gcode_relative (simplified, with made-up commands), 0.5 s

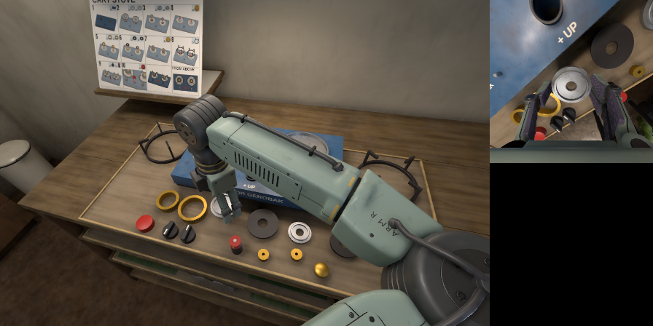R 576 193 74, 0 0 -100, -31 -95 0, 66. Base. Camera 390 -68 554, 49 46 -74, 62 -78 -8

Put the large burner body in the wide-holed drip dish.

G91 G1 X75.6 Y60.5 Z49.0 A0.0 B0.0 C0.0 S56.8
